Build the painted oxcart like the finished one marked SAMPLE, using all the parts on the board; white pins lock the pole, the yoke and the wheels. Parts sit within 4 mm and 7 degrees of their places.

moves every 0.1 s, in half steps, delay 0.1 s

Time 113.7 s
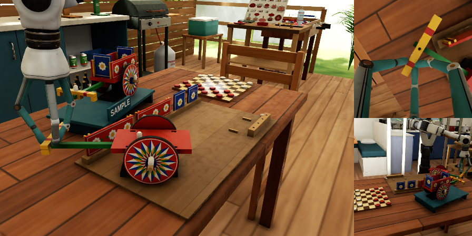C524 R433576388491600501600509500009t500483699i505507696m496507696e522483415

R499512497
R499512497
R502512497
R502510497
hold
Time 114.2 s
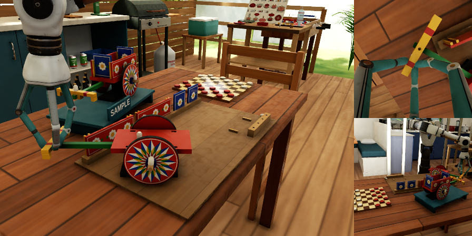C524 R433578388491600501600509500009t500483699i505507696m496507696e522484415

hold
hold
Rt500513496i491492496m508491496
Rt500505499i496497499m503497499
Rt500499500i501500500m499500500
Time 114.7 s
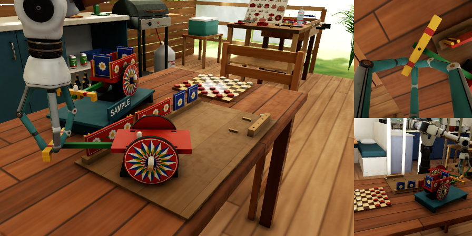C524 R433579388491600501600509500010t500483699i505507697m496507697e522484414

Rt500499500i501500500m499500500
Rt500499500i502501500m499501500
Rt500499500i502501500m498501500
Rt500497500i503501500m497501500
hold
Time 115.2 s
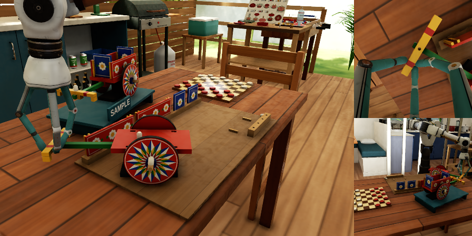C524 R433579388491600501600509500016t500479699i508509697m493509697e522484414

Rt500499500i506502501m493502501
Rt500501500i507502502m492502502
R501496498i507502502m492502502
R501486498
R502474497i503500501m497500501
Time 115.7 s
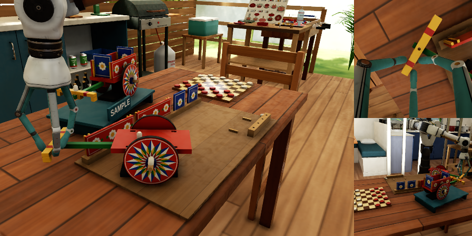C524 R433579388491600501600509500028t500479699i517511699m483511699e522484415

R502450497t500499500
R504428498
R501406498
R502398497
R502412497
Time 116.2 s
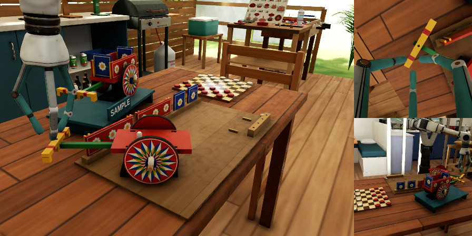C524 R433564388491600501600509500030t500478699i519511700m482511700e523476416

R502434497
R501462498
R499480497
R499492497
hold
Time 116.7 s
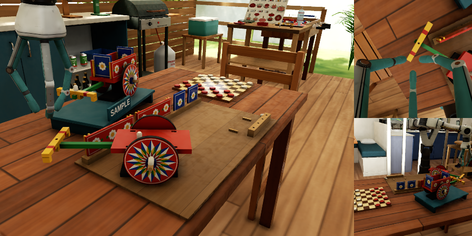C524 R434556388491600501600509500030t500478699i519511700m482511700e524472416

hold
hold
B498495500
B494486500
B489473500
B485462500
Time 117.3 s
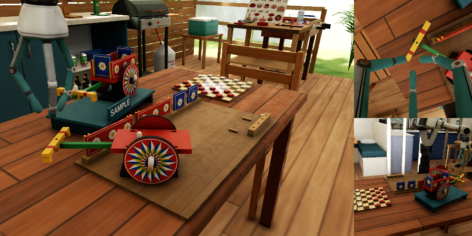C524 R438556389492600502600508500030t500478699i519511700m482511700e529472419

B482453501
B479447501
B477443500
B475441500
B476441500
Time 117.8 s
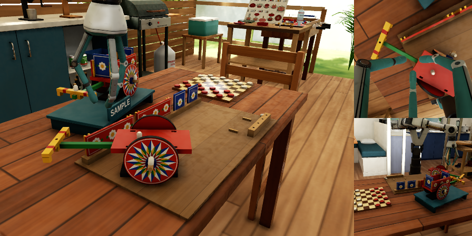C524 R466556406491600501600509500030t500478699i519511700m482511700e557472435

B477444500
B479449500
B481455500
B485463500
R496498491501500498500 B490473500
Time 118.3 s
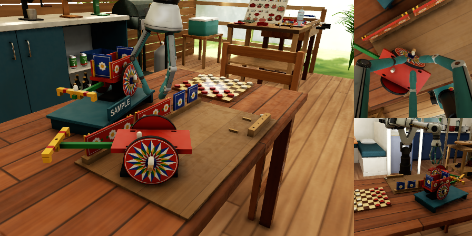C524 R492556420491600501600509500030t500478699i519511700m482511700e581472447

R495500493 B494485500
R495500493
hold
hold
hold
